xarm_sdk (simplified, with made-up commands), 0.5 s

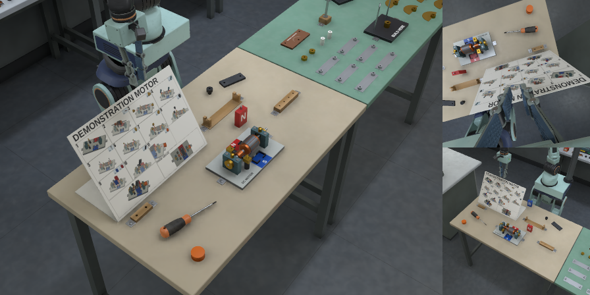R 305 -296 363, 10 0 -99, -2 -100 -1, 22. Base. Camera 1245 -1118 1301, -44 56 -71, 79 62 0
arm.set_servo_cartesian([304.9, -296.4, 363.0, -179.7, -5.9, -1.4])
arm.set_gripper_position(136)
base.move(0.0, 0.0, 0.0)

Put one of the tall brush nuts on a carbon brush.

arm.set_servo_cartesian([212.6, -379.6, 295.6, -180.0, -7.8, -1.8])
base.move(0.0, -0.1, 0.0)
